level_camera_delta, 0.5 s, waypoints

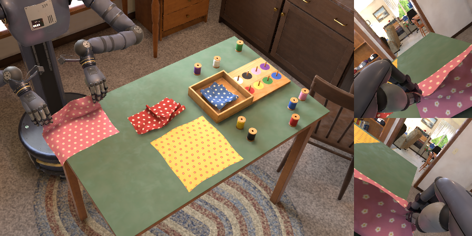R -459 1221 1033, 32 91 -24, 59 -40 -70, 0, tips 15 45 124, 22 52 126, 3 48 125, -13 47 122, -28 49 109. L -291 1222 1160, 13 92 -37, -45 39 80, 0, tips 15 -45 125, 22 -52 126, 5 -51 126, -13 -47 122, -28 -49 110. Base. Camera 1310, 3 75 66, 100 -4 0

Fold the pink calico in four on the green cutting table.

R523501468520501515500t505528485i497479491m502492496r500500500l501501500 L521500469520501514500t504467483i497522490m500510495l500500500 B500500500
